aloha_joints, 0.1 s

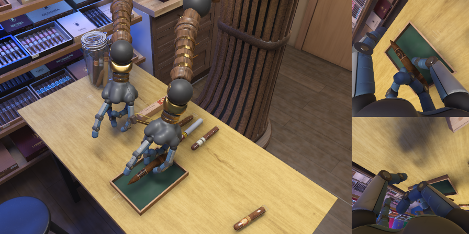R joints 23 47 -82 77 37 -65 -40, 777 29 848, 34 19 -92, -11 98 16, 30, tips 0 -25 179, -26 0 113, 0 25 179, -109 0 179. L joints -50 51 98 84 -29 -58 41, 800 240 830, 49 0 -87, -1 -100 -1, 25, tips 0 18 180, 110 0 179, 0 -26 181, 26 0 113. Torso joints 490. Camera 1186 754 1703, -49 -50 -71, -71 70 0
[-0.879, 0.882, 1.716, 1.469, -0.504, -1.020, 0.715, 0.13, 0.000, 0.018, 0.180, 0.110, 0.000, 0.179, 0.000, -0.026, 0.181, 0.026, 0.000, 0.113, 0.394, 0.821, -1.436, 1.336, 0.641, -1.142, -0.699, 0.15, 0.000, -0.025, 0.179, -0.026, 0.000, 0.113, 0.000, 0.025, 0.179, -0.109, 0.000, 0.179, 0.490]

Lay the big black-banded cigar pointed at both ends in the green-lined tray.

[-0.860, 0.853, 1.719, 1.404, -0.474, -0.960, 0.719, 0.05, 0.000, 0.017, 0.180, 0.110, 0.000, 0.179, 0.000, -0.023, 0.179, 0.026, 0.000, 0.114, 0.356, 0.826, -1.418, 1.288, 0.628, -1.096, -0.701, 0.15, 0.000, -0.025, 0.179, -0.026, 0.000, 0.114, 0.000, 0.025, 0.179, -0.109, 0.000, 0.179, 0.490]
